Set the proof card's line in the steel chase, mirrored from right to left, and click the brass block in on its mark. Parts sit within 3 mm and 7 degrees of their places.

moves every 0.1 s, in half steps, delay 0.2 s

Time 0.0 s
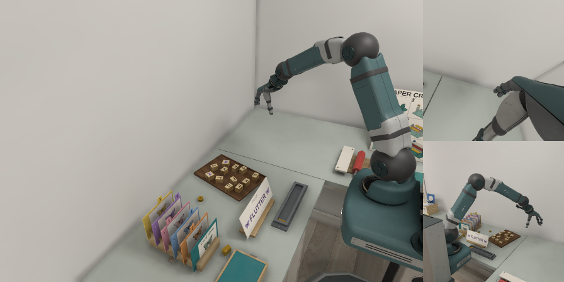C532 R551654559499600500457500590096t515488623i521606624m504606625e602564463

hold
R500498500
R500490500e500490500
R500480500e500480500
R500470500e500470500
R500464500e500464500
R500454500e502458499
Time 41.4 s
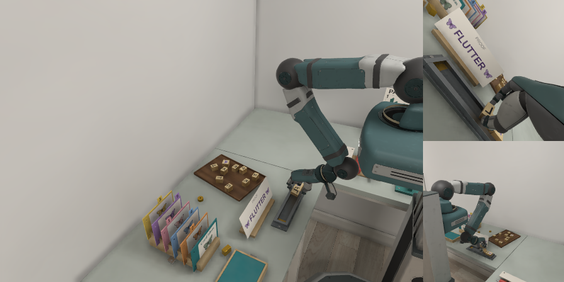C532 R569698463491596527414478546015t515525624i515565626m507545563e558584475

R500502500491500490500
R497504503487500485500
R496506504487500482500t502510498
R496508504488500484500
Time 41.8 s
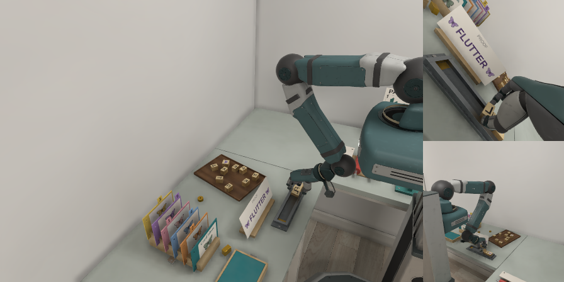C532 R569699464498598521413488547014t515526624i515566626m507545563e558578475

R494510505488500487500
R494508505491500490500
R500506508496500493500
R504504510
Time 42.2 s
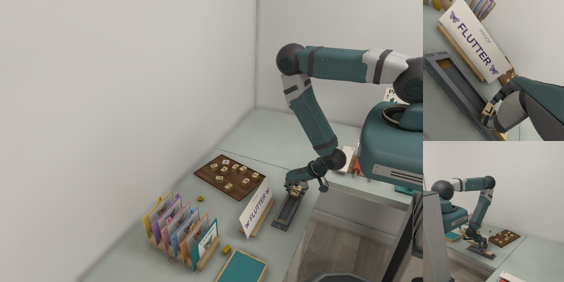C532 R569701464508599513412501547014t516525624i515566626m507545563e558571475

R506504513503500497500
R506504513
hold
R504504504501500499500
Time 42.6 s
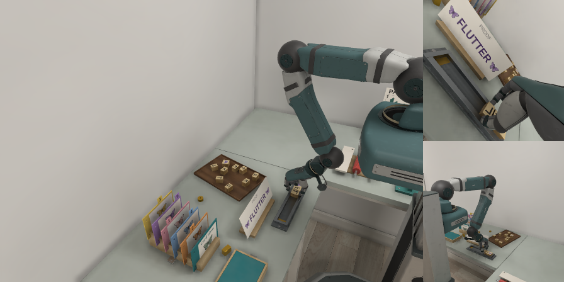C532 R570701466510598514412502547015t516525625i516565625m507545563e559571477

R503504503
hold
Rt500508498i501492498
R503502503t500503499i500497499
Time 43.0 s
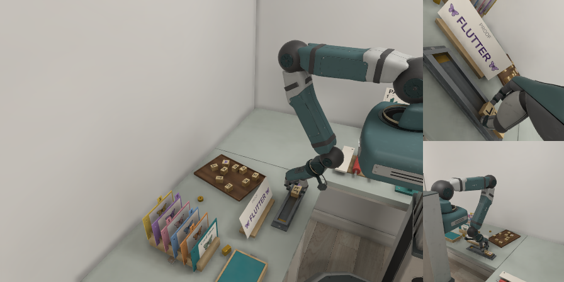C532 R570701467510598515412502547015t517525625i516565625m507545563e560571477

Rt500499500i500501500
R501500501t500497500i500503500
R501496501t500495500i500505500
R501490501t499493500i500510500m500499505
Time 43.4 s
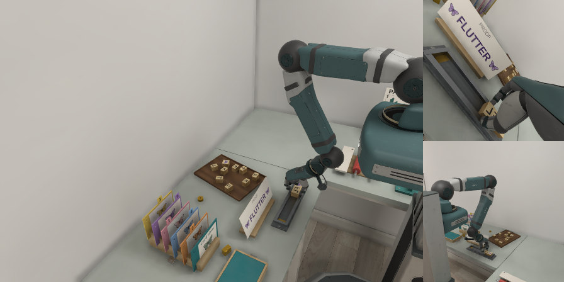C532 R570701467511598515412503547017t517523625i516566625m507545563e560571478

R499480501t499497500i500507500m500500506
R488456505500502503500m499500506
R474434513501506510500m499500506
R452424522513510532500
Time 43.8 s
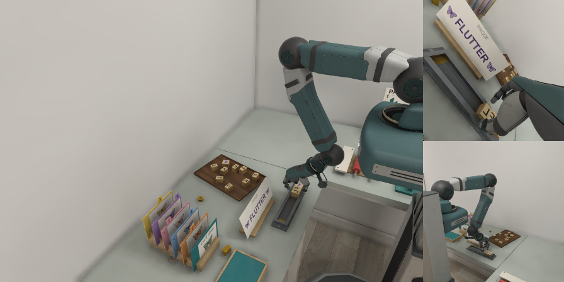C532 R569696467510598514412502548026t516518625i516575625m507544569e560565477

R432424529523512555500m500500503
R418432531526512571500
R411440532523510573500m500500501
R404444530507508558500
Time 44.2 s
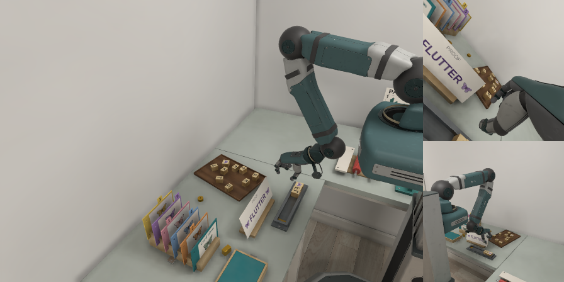C532 R555680473479594527422467553026t516518624i516575625m506544573e558562474

R396448532487506539500
R385458531469504517500
R382474528458504498500
R383504525447506477500
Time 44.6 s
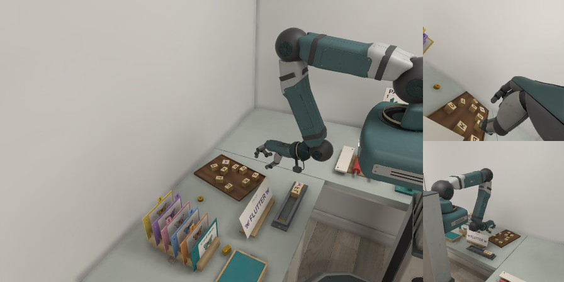C532 R536670479454585526437448558026t516518625i516575625m506544574e556560471

R391536520444508462500
R420566513454508461500
R453584508468506467500
R481580503483502481500
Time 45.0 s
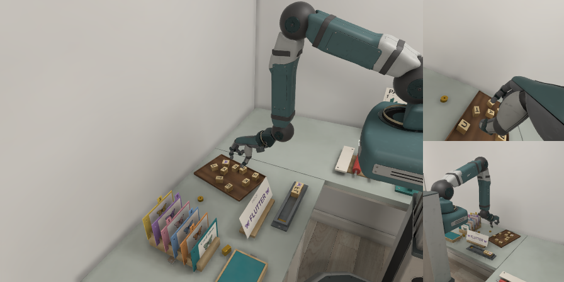C532 R512674483470595494435484574026t516518625i516575625m506544574e556542463

R496564501
R503540500
R503522500500500500500
hold
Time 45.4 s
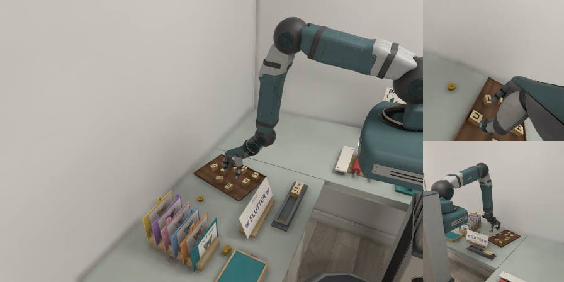C532 R508690483482597484435500576026t516518625i516575625m506544574e552553464

hold
hold
hold
hold
R493512493500498500500t499505500i499496500
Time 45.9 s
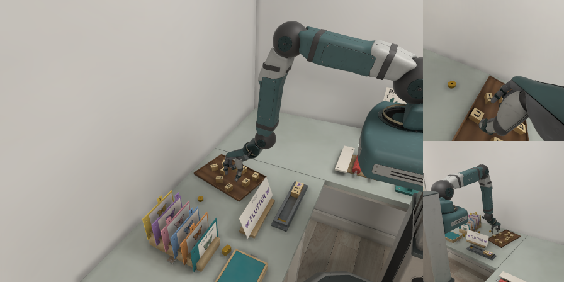C532 R508691483481597484435500576026t516518625i516575625m506544574e552554464

R486524488
R486536488499498501500t500505500i500496500
R489540491t500502500
R493536495t500502500i500498500m500500499
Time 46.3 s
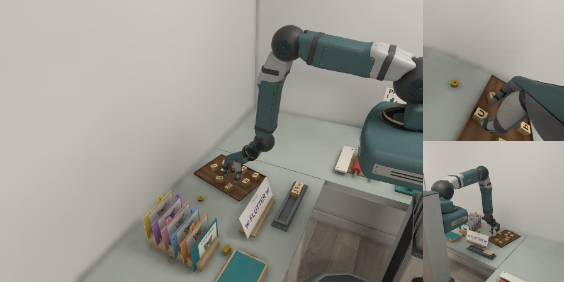C532 R506696481481597483434500575020t515523625i515572625m506544574e551559463

R499528499m500499500
R501520499t500502500i500498500m500500499
R500512500t500500499i500499500m500500501
Rt500499500
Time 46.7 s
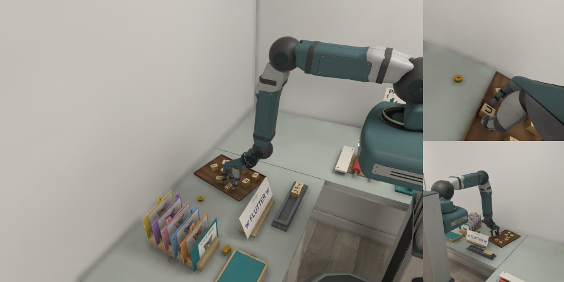C532 R505701481481597483434500575017t515524625i515570625m506543574e550564463

Rt500499500
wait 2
Rt500510500i500490500
Rt500504499i500496499
Rt500503500i500496500
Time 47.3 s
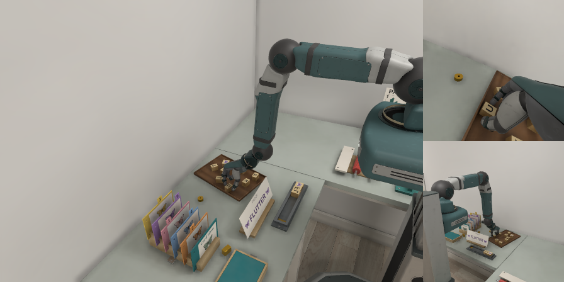C532 R505703481481597483434500575017t515524624i515569625m506543574e549566463

Rt500503500i500495500
Rt500503500i500497500
Rt500504500i500498500
Rt500503499i500496499
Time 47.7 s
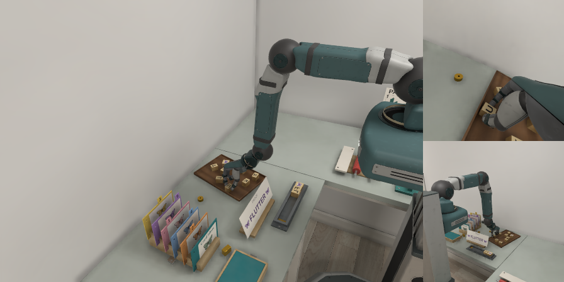C532 R505703481481597483434500575008t515530624i515563626m506543574e549566463

Rt500506498i501492498m500500497
Rt501509497i502488496
Rm500500497
R501492501t501511497m500500497
R504478502500502500500i501491497m500500497
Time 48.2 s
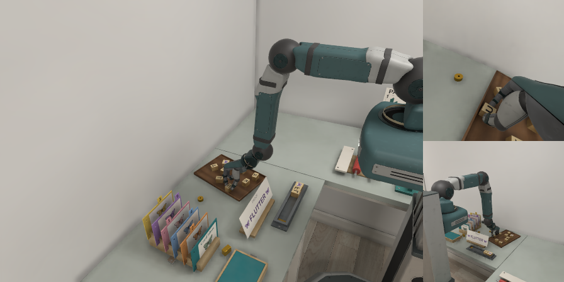C532 R505703481481597483434500575006t515530624i516561625m506544572e549566463

R521464508496510504500m500500497
R543456518491524511500
R574460528486542521500m500500497
R603472534483556532500
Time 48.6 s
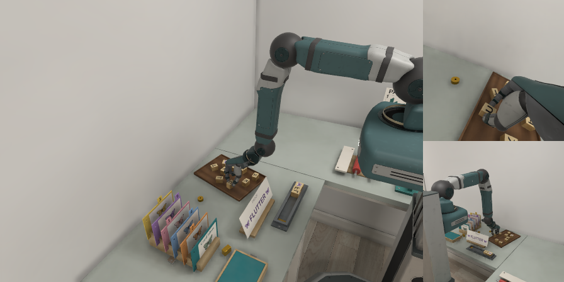C532 R510696482476595482441500580006t515531624i516561625m506544568e552559465

R620486534476566530500m500500497
R627496531464570519500
R628506525456572510500m500501497
R628512516452576506500
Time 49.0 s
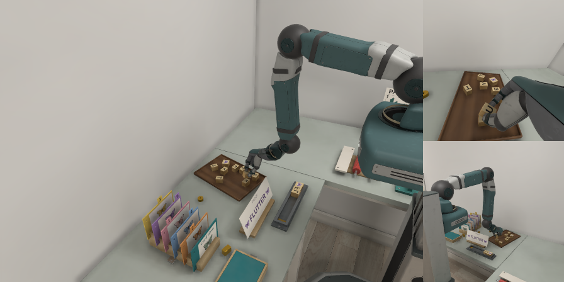C532 R532691489451585482481510598006t515531624i516561625m506544565e560558476

R618522509456572505500
R602534502467562508500
R574540498481544509500
R543540499491526505500
